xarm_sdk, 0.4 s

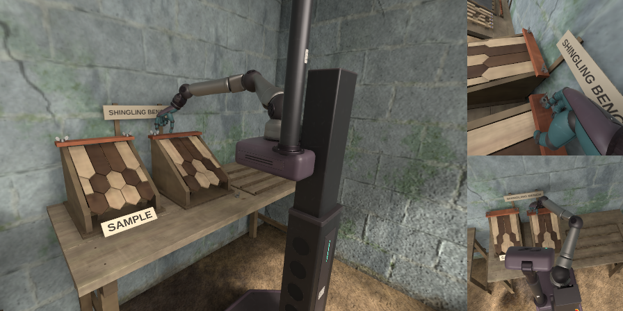R 716 118 1086, 1 0 -100, 68 73 1, 32, tips 15 16 124, 13 82 125, 6 44 75, -9 40 66, -21 39 59. Base. Camera -386 706 1264, 68 -69 -25, -71 -71 4
arm.set_servo_cartesian([715.9, 117.6, 1086.2, 179.6, 0.1, 137.3])
arm.set_gripper_position(280)
arm.move_thumb(15.1, 16.4, 124.3)
arm.move_index(13.4, 82.2, 125.2)
arm.move_middle(6.2, 43.8, 74.6)
arm.move_ring(-9.5, 40.2, 65.9)
arm.move_little(-21.5, 39.1, 59.2)
base.move(0.0, 0.0, 0.0)

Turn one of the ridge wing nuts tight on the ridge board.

arm.set_servo_cartesian([710.4, 153.8, 1085.3, 179.8, 0.1, 137.4])
arm.set_gripper_position(245)
arm.move_thumb(15.0, 16.5, 124.3)
arm.move_index(15.0, 75.0, 125.2)
arm.move_middle(6.1, 43.7, 74.1)
arm.move_little(-20.9, 38.9, 58.9)
base.move(0.0, -0.1, 0.0)
